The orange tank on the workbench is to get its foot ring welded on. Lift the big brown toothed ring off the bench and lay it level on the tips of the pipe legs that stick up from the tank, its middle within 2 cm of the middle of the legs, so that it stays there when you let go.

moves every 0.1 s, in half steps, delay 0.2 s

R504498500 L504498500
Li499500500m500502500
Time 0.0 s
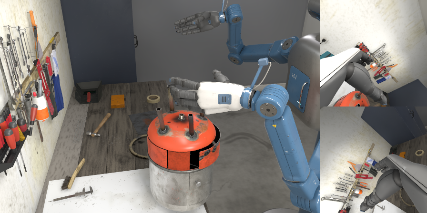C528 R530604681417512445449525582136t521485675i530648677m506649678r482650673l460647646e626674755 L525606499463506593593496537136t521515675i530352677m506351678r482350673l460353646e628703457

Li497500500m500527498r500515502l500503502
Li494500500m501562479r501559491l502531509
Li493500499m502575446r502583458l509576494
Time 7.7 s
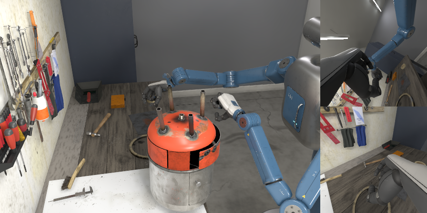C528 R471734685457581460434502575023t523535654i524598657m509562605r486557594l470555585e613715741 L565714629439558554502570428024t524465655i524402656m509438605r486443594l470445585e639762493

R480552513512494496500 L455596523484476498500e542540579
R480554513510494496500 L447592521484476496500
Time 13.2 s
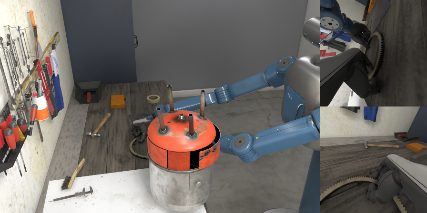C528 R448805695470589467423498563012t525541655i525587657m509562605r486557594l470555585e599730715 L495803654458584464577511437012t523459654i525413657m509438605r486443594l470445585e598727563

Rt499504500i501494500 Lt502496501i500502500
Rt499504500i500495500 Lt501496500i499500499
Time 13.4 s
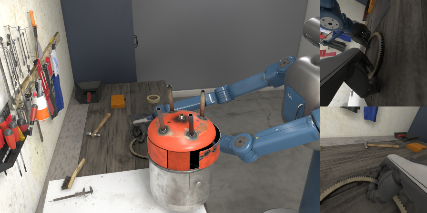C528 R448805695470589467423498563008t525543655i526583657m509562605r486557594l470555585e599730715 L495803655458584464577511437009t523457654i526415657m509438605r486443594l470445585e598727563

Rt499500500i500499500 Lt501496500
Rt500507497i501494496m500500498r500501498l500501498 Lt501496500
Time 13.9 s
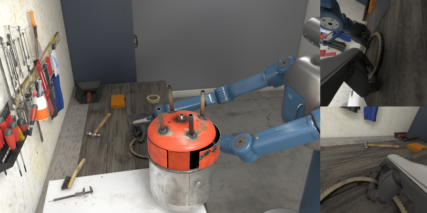C528 R448805695470589467423498563005t526545654i526580656m509562604r486557592l470556583e599730715 L495804655458584465577511437005t523453654i525415657m509438605r486443594l470445585e598727563

Rt501520492i504482490m500500495r500500496l501501496 Lt503483492i503517490r500500496l501499496
Rm500500496r500501496 Lt503482493i503518491m500500495r500500496l501499496
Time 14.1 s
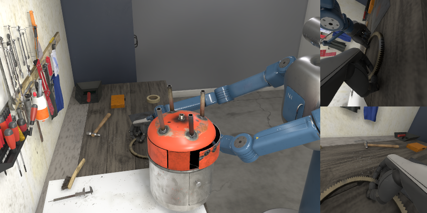C528 R448805695470589467423498563003t526545653i526580656m509561600r486557590l470556581e599730715 L495804654458584464577511437003t523452653i526417656m509438603r486443592l470444583e598727563

Rm500500496r500501496l500501497 Lm500500495r500500496l501499496
Rm500500496r500501496l500501497 Lm500500496r500499496l500499497
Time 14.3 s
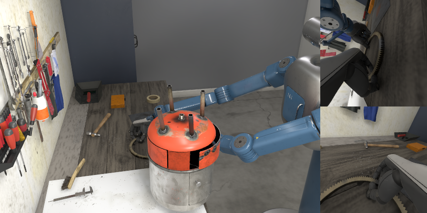C528 R448805695470589467423498563003t526545654i526580656m509561597r486557587l470557578e599730715 L495804654458584464577511437003t523452653i525417656m509439600r486443589l470444580e598727563

Rm500500496r499501496l500501497 Lt504482492i504518490m500500496r500499496l500499497
Rm500501497r499501497l500501497 Lm500500496r500499496l500499497
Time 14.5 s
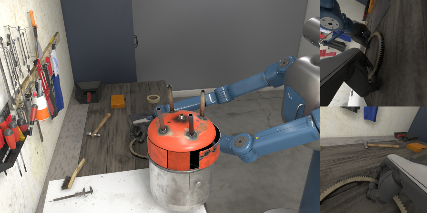C528 R448805695470589467423498564003t526545654i526580656m509561595r486558584l470557576e599730715 L495804655458584464577511437003t523452654i525417657m509439596r486443586l470443578e598727563

Lm500500496r499499496l500499497
R502498498t501519492m500502498r500502498l500501499 L504498498m500499497l500499497
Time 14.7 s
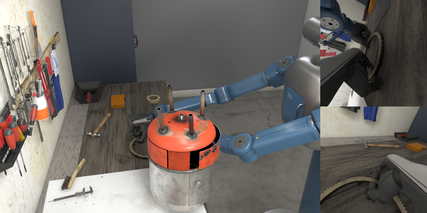C528 R448805695470589467423498564003t526545654i526580656m509561592r486558582l470558574e599730715 L495803654458584464577511437003t523452654i526417657m509439594r486442584l470442576e598727563

R502492498e492490488 L504494498m500498498r499498498l500499498e504488512
R502482498e492480488 L502484498e504480514
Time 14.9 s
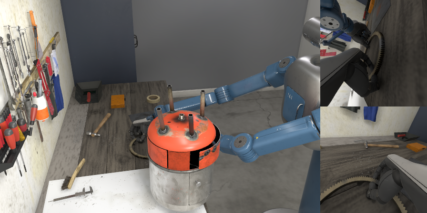C528 R448805695470589467423498564004t526546654i526580656m509562591r486558581l469559573e599730715 L495803654459584464577511437002t524452654i528417657m509439591r486442581l469442574e598727563

R502470498m500501499r499502499e492472488 L504472500e504470514
R504456498e492466488 L504460500m500499499r500498499e502464510
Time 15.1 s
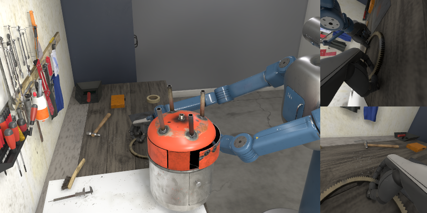C528 R448805695470590467423498564004t526545654i526580657m509563590r486560580l469559573e599728715 L495803654459584464577511437003t525452654i528417657m509437590r486441580l469441572e598726563

R504444498e490458488 L506448500e500456510
R506438498e490452490 L506440498e500450510
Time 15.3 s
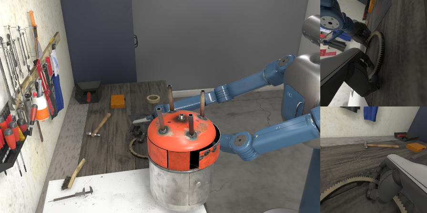C528 R447803696470590467423498564005t525546654i526580657m509564589r486561580l469559573e600725715 L494801654459584464577511437003t525452654i528417657m509437590r485440580l469441572e598723563

R504436498e488450490 L506436498e498448510
R504434500e488448492 L504434498e498446510
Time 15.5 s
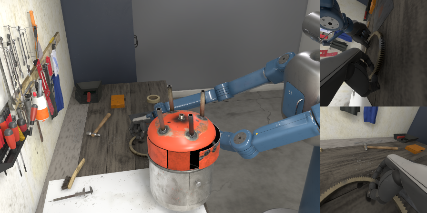C528 R448798696470589467423497564005t525546654i526580657m509564589r485561579l469559573e600721716 L494796654458584464577511437004t525452654i528417657m509436589r486439579l469441572e598718562

R504440500e488448490 L504440500e500448512
R504444500e488450490 L504444500e500448512
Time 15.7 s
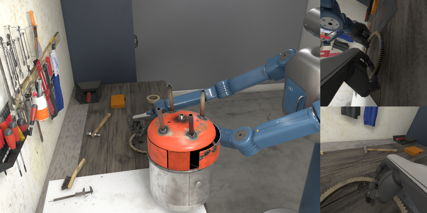C528 R448792695470589467423497564005t525546654i526580657m509564589r485561579l469559573e600716716 L495790654458583464577511437004t525451654i528417657m509436589r486439579l469441572e598713562

R504448498e488452488 L506448498e500452512
R504446498e488454486 L504448498e500452512
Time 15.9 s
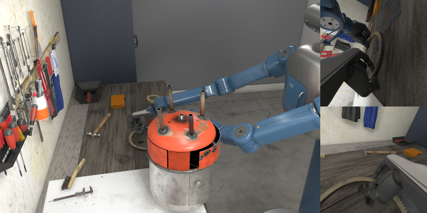C528 R448787696470589467423497564005t525546654i526580657m509564589r485561579l469559573e600711716 L494785655459584464577511437004t525452654i528417657m509436589r486439579l469441572e598709562

R504446498e488454486 L506448498e502452514
R504446498e488452486 L506448498502502500500e502450514
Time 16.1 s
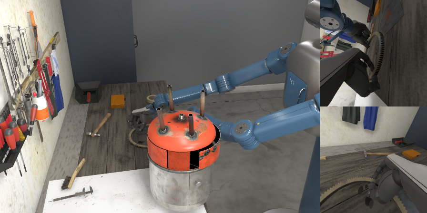C528 R448782696470589467423497564005t525546654i526580657m509564589r485561579l469559573e600706716 L494780655458584464577511437004t525451654i528417657m509436589r486439579l469441572e597704562

R504446498e488450486 L506446498e502448514
R504444498e488448488 L504446498e500446514
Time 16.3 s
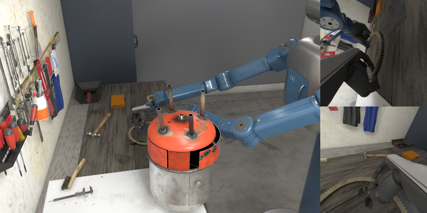C528 R448779696470589467423497564005t525546654i526580657m509564589r485561579l469559573e600704716 L494777655458584464577511437004t525451654i528417657m509436589r486439579l469441572e597702562

R504448498e488450488 L504448498e502448516
R504446498e488450488 L506446498e502450516
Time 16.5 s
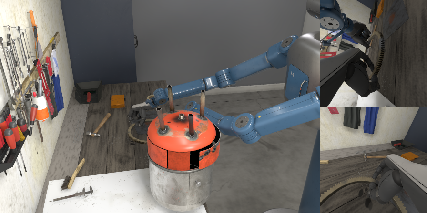C528 R448773696470589467423497564005t525546654i526580657m509564589r485561579l469559573e600697716 L494771655459584464577511437004t525451654i528417657m509436589r486439579l469441572e597695562

R506444498e488450486 L506444498e500448514
R504440498e488450488 L506440498e500446514
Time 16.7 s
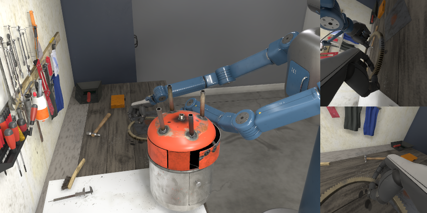C528 R447768696470589467423497564005t525546654i526580657m509564589r485561579l469559573e600692716 L494767655459584464577511437004t525452654i528417657m509436589r486439579l469441572e598690562

R506444498e488450486 L504446498e500446516
R504446498e486450486 L506446498e500448516
